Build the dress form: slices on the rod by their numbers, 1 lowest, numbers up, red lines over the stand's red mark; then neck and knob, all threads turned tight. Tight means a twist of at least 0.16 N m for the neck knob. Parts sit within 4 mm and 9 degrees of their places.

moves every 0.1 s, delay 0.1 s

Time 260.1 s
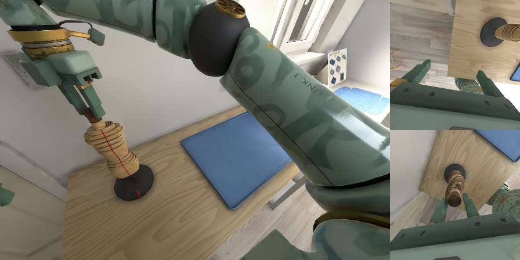C541 R438547315500600500599500485038e509509310 L408558266500600501588500547110e375516203 E472542

R501499499500442501500
R501499500501442500500
R500500500501443500500e500499499
R500499499500443500500
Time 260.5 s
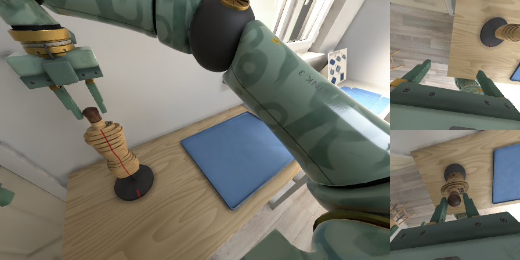C541 R439547315500600500577500564038e509507309 L408558266500600501588500547110e375516203 E472542

R500499499500442500500
R501499499500442500500
R501500499500442500500
R500499500500443500500
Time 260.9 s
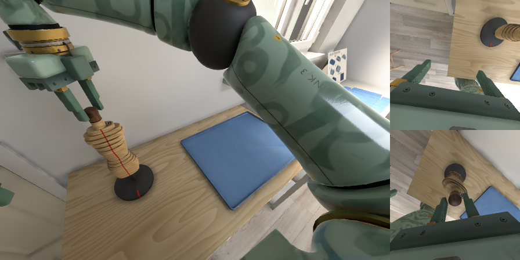C541 R439547315500600499504501600038e509506308 L408558266500600501588500547110e375516203 E472542

R500499500500443500500
R501499500500442500500
R501499499500442500500
R501499500500442500500
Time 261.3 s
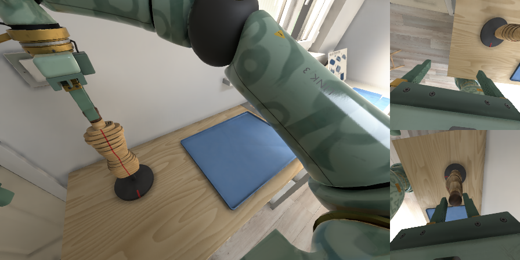C541 R439547315501600500429501570038e509505307 L408558266500600501588500547110e375516203 E472542

R500500500500446500493
R500500500500466500500
R500499499500487500500
R501499499500498500493
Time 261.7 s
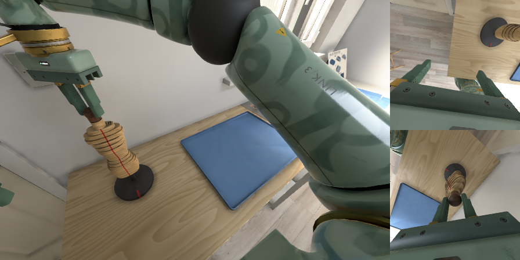C541 R439547315501600500401501516031e509504307 L408558266500600501588500547110e375516203 E472542

R501499499
hold
R501499499500504500500
R501499499500523500493
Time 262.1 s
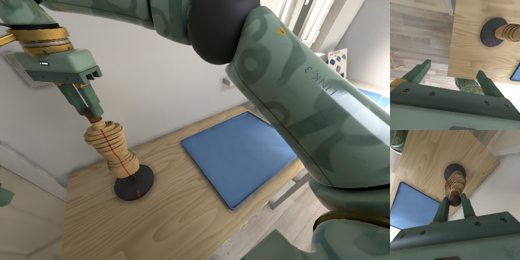C541 R439547315501600500401501516028e509504306 L408558266500600501588500547110e375516202 E472542

R502499499500544500504e500505504
R501499499500554500500
R501499499500556500500
R501499499500556501500
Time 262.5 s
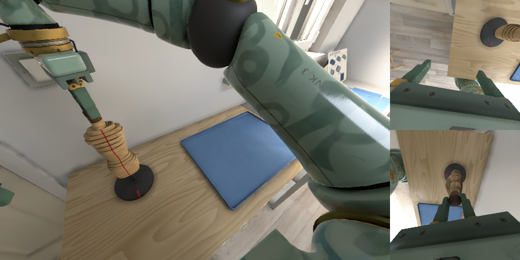C541 R439547315501600500428501570028e509505307 L408558266500600501588500547110e375516202 E472542

R501499499500556501500
R501499499500556500500
R501499499500556500500
R501499499500555500500
